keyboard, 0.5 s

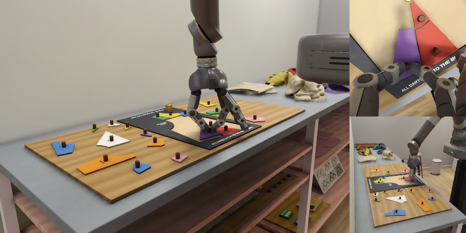R 100 267 871, 5 100 0, 100 -5 7, 6, tips 0 -16 175, 30 98 176, 0 13 177, -30 97 176. Base. Camera 315, -1 26 96, 100 3 0

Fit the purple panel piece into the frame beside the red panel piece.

> d2 f5 s3 e2 x6 thumb 0 -6 2 middle 0 9 4
